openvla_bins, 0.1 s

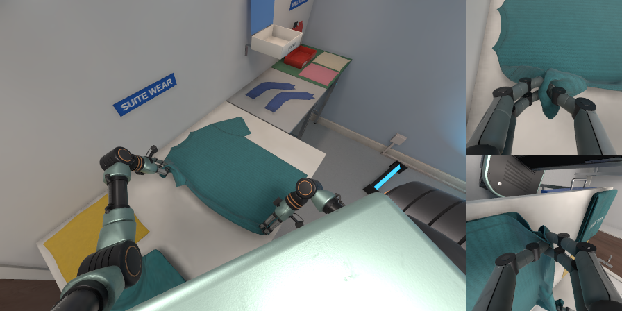R 120 277 694, -58 71 40, -42 15 -89, 0, tips 0 -2 141, 12 10 146, -12 4 144. L -303 56 796, 32 17 93, 78 52 -36, 0, tips 0 8 144, 12 -9 145, -12 -8 145. Base. Head -22 54. Camera 1605, 0 -59 -81

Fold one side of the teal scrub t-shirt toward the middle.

125 131 126 128 128 128 0 128 128 128 128 128 128 128 128 128 128 128 128 128 128 128 0 128 128 128 128 128 128 128 128 128 130 124 128 128 128
